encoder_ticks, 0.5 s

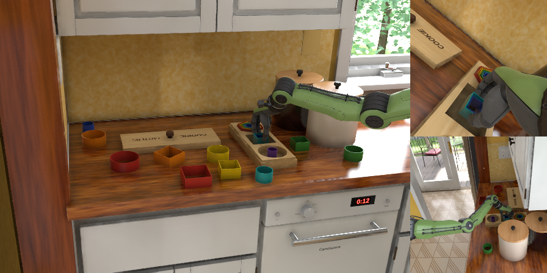R joints 44 42 49 -76 52, 549 -642 48, 0 -2 -100, 22 -98 2, 38, tips 16 19 125, 24 72 125, 7 70 126, -10 43 55. Torso joints 750. Base. Camera 997 885 710, -15 -91 -39, -99 15 2
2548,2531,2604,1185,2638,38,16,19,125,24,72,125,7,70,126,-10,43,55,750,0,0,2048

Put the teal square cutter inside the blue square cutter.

2548,2531,2602,1186,2638,42,15,16,125,24,74,125,7,73,126,-10,43,56,750,0,0,2048
